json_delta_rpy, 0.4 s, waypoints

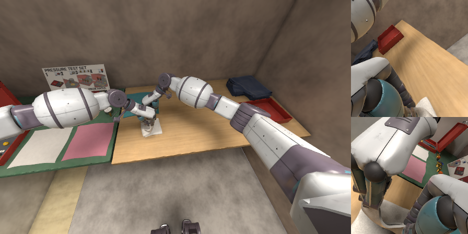R 701 89 98, -9 3 -100, 0 100 3, 0, tips 20 47 154, 25 65 155, 9 56 79. L 609 93 107, 9 -4 -99, 0 100 -4, 0, tips 22 -44 154, 25 -65 155, 9 -56 78. Base. Camera 155 -9 698, 64 -7 -77, -12 -99 0

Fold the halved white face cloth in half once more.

{"right": {"position": {"x": -1.1, "y": 8.2, "z": 8.0}, "thumb": {"thumb_x": 3.2, "thumb_y": 18.8, "thumb_z": -6.5}, "index": {"index_x": 2.8, "index_y": -16.3, "index_z": -6.3}, "middle": {"middle_x": 0.0, "middle_y": 0.1, "middle_z": 0.0}}, "left": {"position": {"x": -1.3, "y": 6.2, "z": 8.0}, "thumb": {"thumb_x": 0.8, "thumb_y": -18.2, "thumb_z": -5.7}, "index": {"index_x": 2.5, "index_y": 16.9, "index_z": -6.0}, "middle": {"middle_x": 0.0, "middle_y": 0.0, "middle_z": -0.1}}, "base": {"forward": 0.3, "left": 0.4, "turn_left": 0.0}}
